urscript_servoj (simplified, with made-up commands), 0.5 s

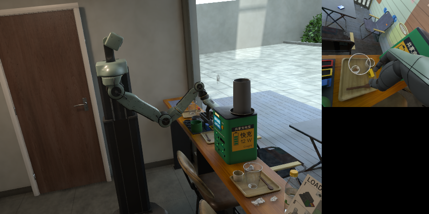R joints -94 43 88 -19 -110 35, 72 662 164, -13 -13 -98, 63 75 -18, 16, tips 19 32 149, 21 81 150, 8 52 89, -14 48 80. Torso joints 672. Base. Camera 1809 26 881, -94 14 -31, 18 98 -11
servoj([-1.6419, 0.7520, 1.5394, -0.3279, -1.9184, 0.6048])
rq_move(220)
set_thumb([0.019, 0.032, 0.149])
set_index([0.021, 0.081, 0.150])
set_middle([0.008, 0.052, 0.089])
set_ring([-0.014, 0.048, 0.080])
set_torso([0.672])
set_base([0.000, 0.000, 0.0000])

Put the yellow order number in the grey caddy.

servoj([-1.6635, 0.6323, 1.6236, -0.5034, -1.8320, 0.9977])
set_thumb([0.020, 0.032, 0.149])
set_index([0.021, 0.080, 0.150])
set_middle([0.007, 0.052, 0.090])
set_base([0.000, 0.000, 0.0001])
